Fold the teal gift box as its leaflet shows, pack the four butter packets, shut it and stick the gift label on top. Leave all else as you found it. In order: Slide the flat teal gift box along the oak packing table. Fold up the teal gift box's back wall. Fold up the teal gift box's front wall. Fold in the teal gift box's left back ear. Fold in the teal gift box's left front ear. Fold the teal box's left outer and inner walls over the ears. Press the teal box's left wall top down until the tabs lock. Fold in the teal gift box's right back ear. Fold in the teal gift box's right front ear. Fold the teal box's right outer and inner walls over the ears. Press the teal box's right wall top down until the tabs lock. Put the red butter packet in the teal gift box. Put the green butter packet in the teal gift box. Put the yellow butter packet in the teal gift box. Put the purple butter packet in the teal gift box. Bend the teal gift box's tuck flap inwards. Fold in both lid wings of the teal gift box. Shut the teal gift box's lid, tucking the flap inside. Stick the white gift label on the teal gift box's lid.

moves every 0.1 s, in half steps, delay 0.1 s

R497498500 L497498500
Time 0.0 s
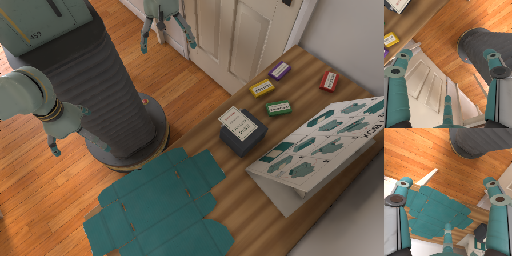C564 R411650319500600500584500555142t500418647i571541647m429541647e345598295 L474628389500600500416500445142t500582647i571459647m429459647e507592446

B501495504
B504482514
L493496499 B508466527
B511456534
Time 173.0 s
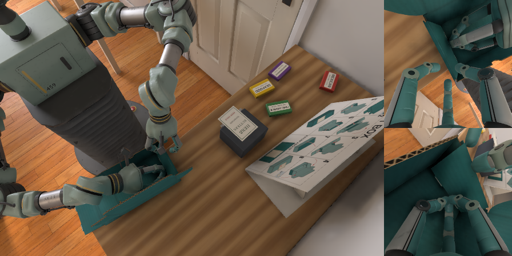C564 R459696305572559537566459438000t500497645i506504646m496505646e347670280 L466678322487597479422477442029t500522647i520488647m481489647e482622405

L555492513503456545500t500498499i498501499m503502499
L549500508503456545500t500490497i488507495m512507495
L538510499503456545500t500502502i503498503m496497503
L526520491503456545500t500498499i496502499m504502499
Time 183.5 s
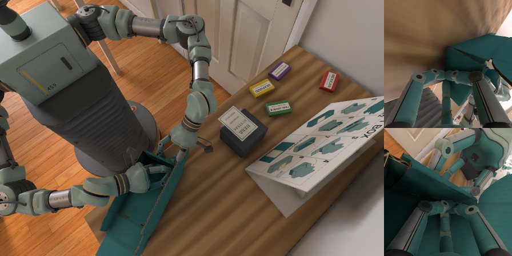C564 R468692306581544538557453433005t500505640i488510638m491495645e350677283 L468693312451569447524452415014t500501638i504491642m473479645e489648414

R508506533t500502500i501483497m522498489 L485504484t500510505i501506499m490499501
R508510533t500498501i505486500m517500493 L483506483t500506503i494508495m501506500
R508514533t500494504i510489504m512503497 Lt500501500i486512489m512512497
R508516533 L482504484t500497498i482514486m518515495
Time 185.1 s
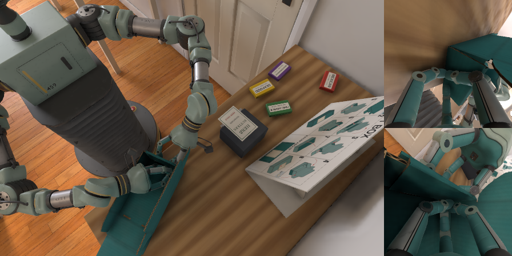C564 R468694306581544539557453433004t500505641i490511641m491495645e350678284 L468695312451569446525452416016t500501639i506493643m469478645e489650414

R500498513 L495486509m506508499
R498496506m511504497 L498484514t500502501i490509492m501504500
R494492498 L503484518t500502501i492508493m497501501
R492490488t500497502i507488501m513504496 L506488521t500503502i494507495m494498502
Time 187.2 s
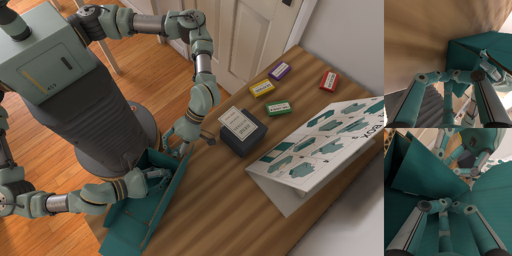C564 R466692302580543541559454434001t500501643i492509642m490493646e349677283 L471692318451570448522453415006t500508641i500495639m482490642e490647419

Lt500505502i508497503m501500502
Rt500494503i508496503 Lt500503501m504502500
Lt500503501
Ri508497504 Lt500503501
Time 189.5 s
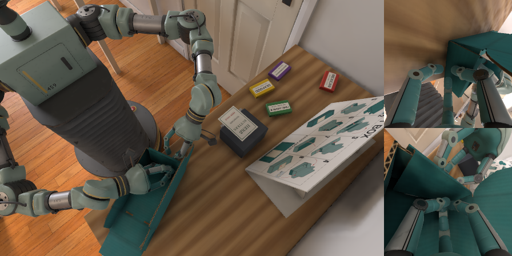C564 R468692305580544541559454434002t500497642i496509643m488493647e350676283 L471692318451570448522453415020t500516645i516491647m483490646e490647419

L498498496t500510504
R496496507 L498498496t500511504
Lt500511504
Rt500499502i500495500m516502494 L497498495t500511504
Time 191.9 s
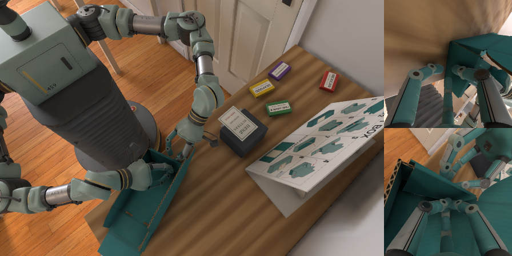C564 R467692306570563535567460438000t500501643i497511645m489500649e355664282 L473692317450570449522453414021t500518646i516491647m483490646e489647417

Ri503491499m512500495
Rt500503498i494486493m521495488
Rt500508494i487482487m528491481
R496498507t500507494i489483488m527491482
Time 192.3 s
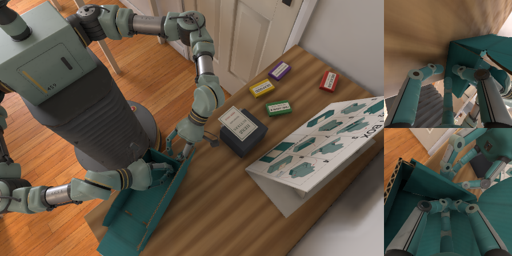C564 R467692306570563535567460438000t500501642i496511644m489499648e356664282 L473692317450570449522453414021t500518646i516491647m483490646e489647417

Rt500500499i498489496m519496490
Rt500494503i507494502m511501496
Rt500494503
Rt500494503
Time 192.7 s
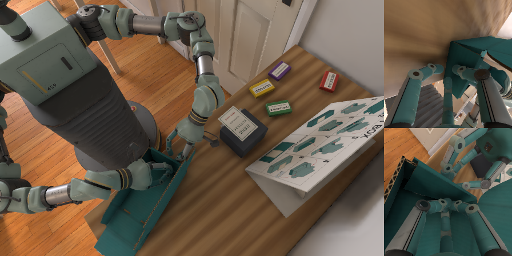C564 R466692306570563535567460438000t500500641i496511644m489498648e355664282 L473692317450570449522453414022t500518646i516491647m483490646e489647417

Rt500502498i494489494m522495488
Rt500511492i483483483m533489476
Rt500512491i482482481m534488474 L498496496
Rt500508494i489486488m530491480 L505496491
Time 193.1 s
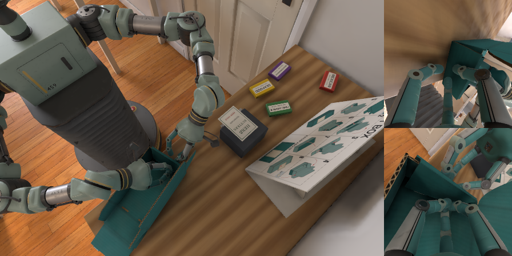C564 R466692306569563535567460438000t500500640i493509641m490497647e355664282 L473692317450570449522453414022t500520647i516491647m483490646e489647417

Rt500504498i496488495m524495486 L509496487
Rt500501501i501490499m519498491 L513496485
Rt500498503i506492502m514501495 L510498485t500507502
Rt500499503 L506498487
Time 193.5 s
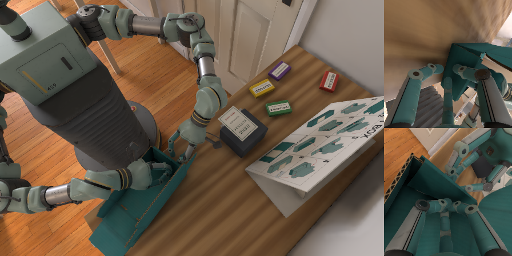C564 R466691306570563535567460438000t500500641i494510642m490497648e355664282 L476692315450570449522453415023t500520647i516491647m483490646e489647415

Ri503490500 L500498487t500506502
Rt500500502i501489499m516500493 L498498487
Rt500501501i500488498m517499492 L496498489
Rt500502500i499487497m518498491 L496498489t500505502
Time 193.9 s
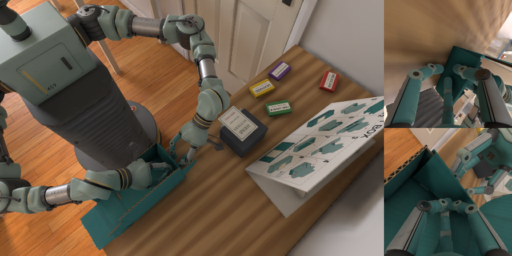C564 R466691306569563535568460438000t500500642i495510643m489498648e355664282 L476692314451570449522453415024t500522647i516491647m484490646e489648413

Rt500504499i498486496m520497490 L495498490t500500501
Ri497485495m521497489 L495498490t500499500m498501501
Rt500505498i496485494m522496488 L494498492
Rt500506498i496484494 Lm497502501
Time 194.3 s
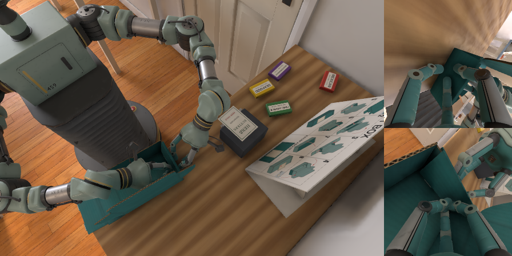C564 R466692306569563535568460438000t500501643i494510643m489498648e355664282 L477692312451570449522453415022t500521647i516491647m486489646e488648411

Rt500506497i496484493m523496487 Lt500501500
Ri496484494m522496488 Lt500501500m495502502
Rt500504498i498485495m521496489 Lt500500499m495503502
Rt500506497i496484493m523495487 Lt500499500m494503502
Ri495483493 Lm493503502
Rt500507496i494483492m524495486
Ri493485491m524493485 Li501499500m491503502
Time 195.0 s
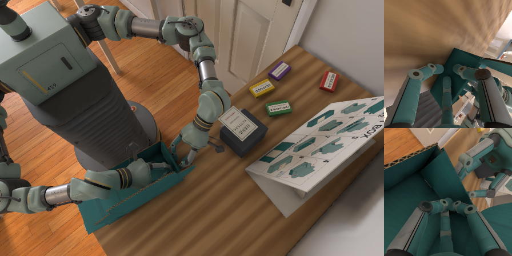C564 R466692306569563535568460438001t500502643i493510643m489498648e355664282 L477692312450570449522453415021t500520647i516491647m486489646e488647411

R497500503503498497500t500502498i497487494m519496488 L494498498500502500500m491503502
R493502499505498491500t500491502i508493500m507503495 L496498499500506500500t500501499i502499500m489503502
R490502497508498488500t500482504i519499503m496509498 L496496499500510500500
R487504494507500485500t500481505i521501504m495511499 L496494499500512500500t500502500m490502501
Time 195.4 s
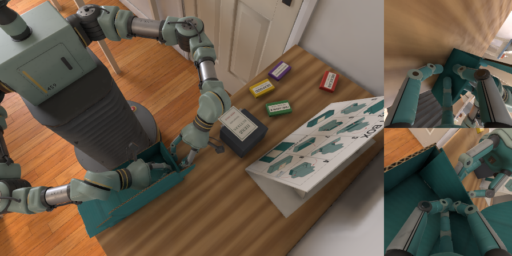C564 R466692306570562536567460438000t500501642i494510643m489497648e355665282 L477692312450570449521453414024t500520647i517490647m483490647e488648410

R487504494509500484500 L497494500500512500500m492501501
R485504495509500484500t500490502i512503503m497505500 L496494502500512500500t500502500i502499500m493501500
R487502494510500485500i511502503 L497494503500512500500m494500501
R487502494509500487500t500499500i511501503 L497494503500512500500
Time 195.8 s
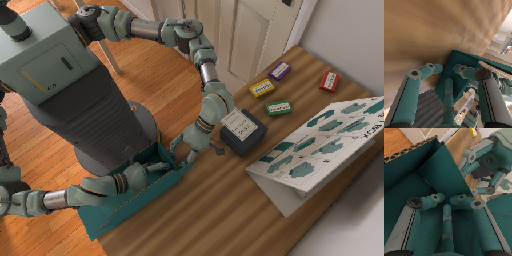C564 R464693305575553539564457436018t500481647i511509645m485508646e349672281 L477691312446570453514453413030t500522647i519489647m477490647e487647407

R490500497506500490500t500501500i510501503 Lm497500501
Rt500503499i504500502m501500500 Lm499500500
R497498500t500506500i497499501m504498501 L497496500500502500500
R499500502i495499500 Lm501500500
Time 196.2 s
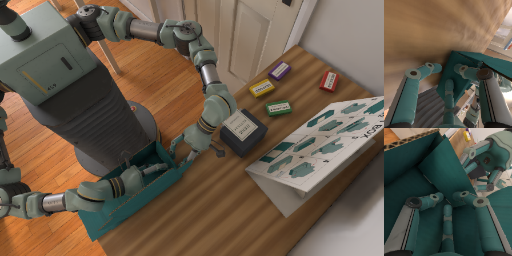C564 R463693304578547541561456434021t500482646i518509647m485509646e347675281 L477691312444570456510453412032t500522646i520488647m475490647e487647406

R500500503t500504500i495498500m504498500 Lm503499500
R500502503t500505500i495498500m505497500 L496498502t500501501m504499499
R502502504t500505500i496497500m505497500 Lm504499499
Rt500505500i496497500m505497500
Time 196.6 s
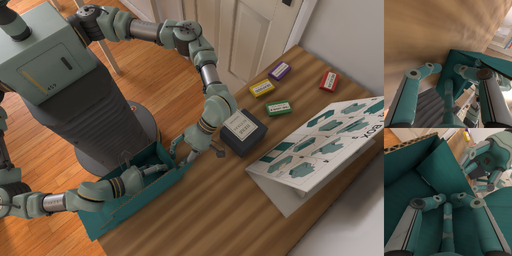C564 R463693304578547541561456434009t500488647i511507647m490506647e347676282 L477691312444570456510453412030t500522646i520488647m478489647e487647405

R502502504t500505500i496497500m506497499
Rt500505500i496498500
R500502503i496498500 Lt500501500
Rt500503499i497499499m504497498
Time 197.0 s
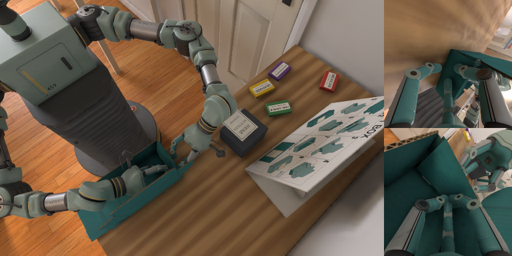C564 R464694305578547541561456434000t500492647i508504647m493504647e348676282 L477691313444570456510453412030t500522647i520488647m480488647e487647406

Rt500505497i495497497m507495496 Lt500502500
Ri495497497
Rt500505497
R499496502
Lt500501501
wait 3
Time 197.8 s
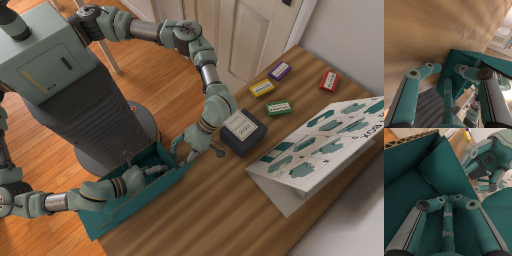C564 R464694305578547541561456434000t500493647i507504647m494504647e348676282 L477691313444570456510453412030t500523647i520488647m480488647e487647406

R502498504 L493498499500498500500
R505498507m507496497 L491498498t500502501
R509498508 L488498495501496498500
R511498509 L485498495501496498500
R512498510t500509495i491494494m512493492 L484498497500496500500
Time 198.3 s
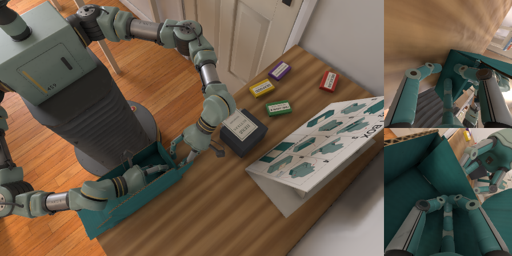C564 R465694305578547541561456434000t500493647i506504646m494504648e348676282 L477691312445570455511453413030t500522646i520488647m480488647e487647406

R511498512t500520488i479488484m524486481 L483500496500496500500
R509498511t500528481i469483473m534481469
Rt500529480i469483472m534482468 Lt500503501
Lm498502501
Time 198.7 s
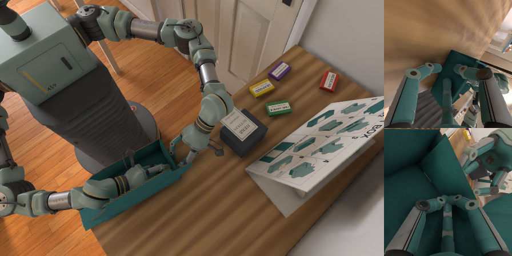C564 R466695306578548541561456434000t500494647i504503645m494502647e350676283 L476691312446570453514453413028t500521646i520488647m482487646e487647407

Rm534482469 Lm497502501
Rt500527481
Lt500505502m496503501
hold
Lm495503502
R506496511 L485500495t500505502
R509496511 L484500494m494503502
R512494513 L482500493t500505502
R514494515 L479500490m494503501
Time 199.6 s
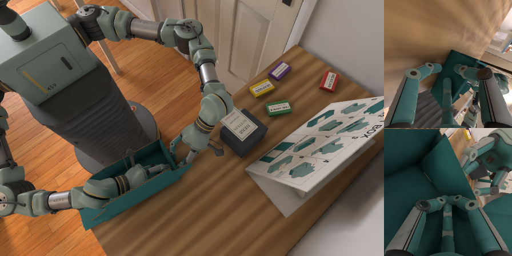C564 R466695306578548541561456434000t500494647i504503645m494502647e350676283 L476691312447570453514453413028t500522646i520488647m483488646e487647407

R516494519 L477500490t500506502m493504502
R517494520 L475500489
R516494519i471483473 Lm492504502
L475500492m491504502
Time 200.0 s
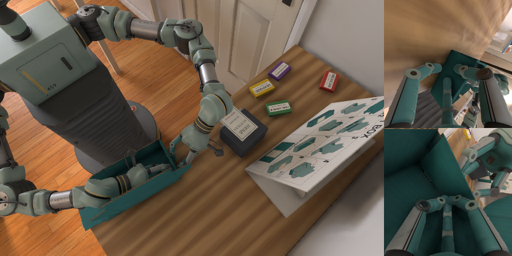C564 R467695306578548540561456434000t500494647i504503645m494502647e351675283 L476691312447571453514453413028t500522646i520488647m483488646e487647407

Lm490504502
hold
Lm489504502
Lt500507502m488504502
hold
Lm487504502
hold
R514496520 L474500491m486504503
R516496522 L472500489t500507503m485504503
R517496523 L471500488
R519496524m534482469 L469500487m484504503
R519498524
R519500524500498500500 L468500488m483504504
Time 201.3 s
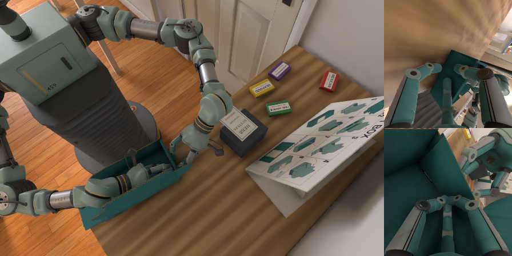C564 R467695306578548540561456434000t500494647i504503645m494502647e351675283 L476691311447571453514453413028t500522646i520488647m483488645e487647407

R519504524499498502500 Lm482504504
R519506524497498503500 Lt500508503
R519508524497498503500 Lm481505504
R519510524497498503500 Lm480505504
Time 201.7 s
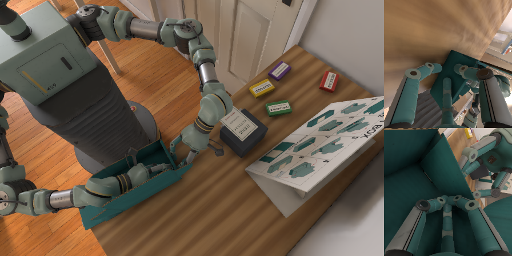C564 R467695306577550539562456434000t500494647i504503645m494502647e352674283 L476691312448571453514453413028t500522646i520488647m483488645e487647407

L466500487500504503500
R517512523 Lt500509504m479505505
Lm478505505
hold
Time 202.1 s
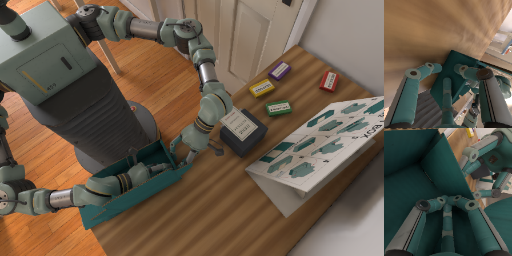C564 R467695306577551539562456435000t500494647i504503644m494502647e352673283 L476691312448571453515453413028t500522646i520488647m483488646e487647407

L466500487m477505504
Lm476505504
Lm475505504
hold
R519512524500496503500 Lm474505504
R519516524499496504500 Lm473505503
R519518524498498506500 Lt500509502
R519522524496498507500 Lm472505503
